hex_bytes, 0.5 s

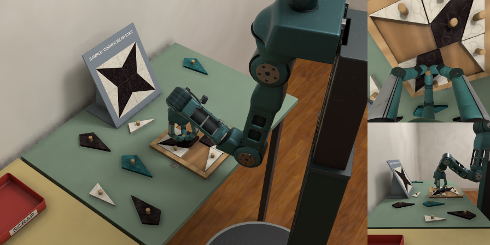R -2 1251 1227, 7 100 1, 4 1 -100, 7, tips 0 -13 150, 9 5 150, -10 6 150. Base. Camera 1290, 0 69 72, 100 0 0

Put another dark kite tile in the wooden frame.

7C580E8707E57427FFF7A8008008008008008008027F27FD800800800
